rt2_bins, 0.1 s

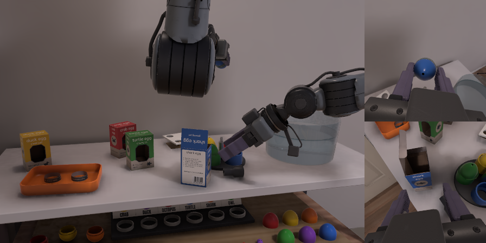R 223 122 95, 39 67 -63, 87 -49 2, 64. L 490 60 294, 77 -53 -36, -57 -82 0, 40. Base. Camera -522 402 371, 95 -21 -25, -21 -98 0

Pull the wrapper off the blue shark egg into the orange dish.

0 142 118 141 131 115 130 95 128 128 128 128 128 128 152 128 128 128
